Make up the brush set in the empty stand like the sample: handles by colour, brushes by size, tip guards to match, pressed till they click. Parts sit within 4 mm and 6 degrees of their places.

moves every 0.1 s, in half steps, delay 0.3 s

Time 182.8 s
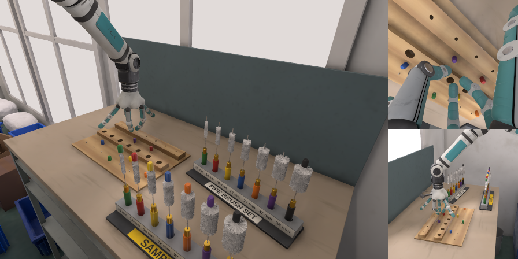C528 R442612456497600497557499418022t500481646i610464632m511515647r489515646l388464630e417482386

hold
hold
hold
hold
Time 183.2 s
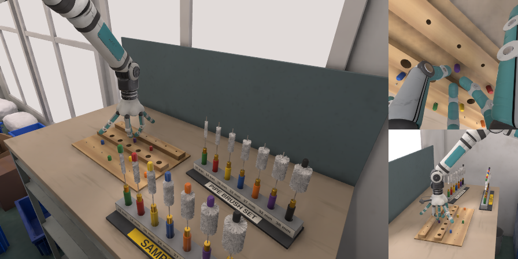C528 R441617457497600497556499417022t500481646i610464632m511515647r489515646l388464630e417485388

R500496496
R502496495
hold
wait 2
R504510500500502500500
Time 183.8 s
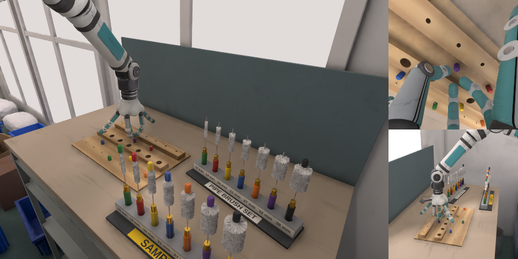C528 R441617457497600497556500417022t500481646i611464631m511515647r489515646l388464630e417485388

R510522502501502502500t500501500i502499498m499499500r501499500l499500499
R508530498t500504500m497496500r503496500
R504528498t500504500
R498518496t500504500m497496500r503496500
Rt500504500m497496500r503496500
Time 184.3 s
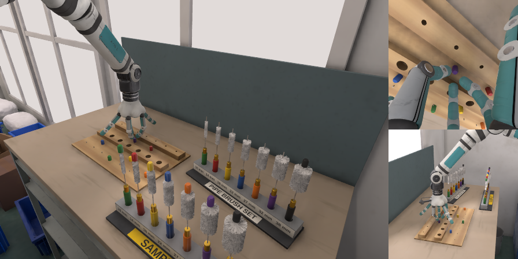C528 R443620457496600497555500417022t500481646i611464631m511515647r489515646l388464630e418488388

Rt500504500m497496500r502496500
Rt500501499m499498499r501498499
R499496498t500505496i500501500m497496496r503496496l500500499
R501484497t500508494i496501503m495494494r505494494l503501502
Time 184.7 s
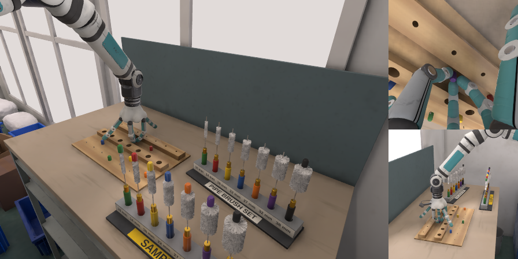C528 R443624457496600498555500417012t500486647i611464631m508511647r492511647l390464631e419491389

R504468494t500509495i494502505l506502505
R524452476i494502505r505495496l505502504
R546444456i496501503m496495497l503501503
R564442443l502500501
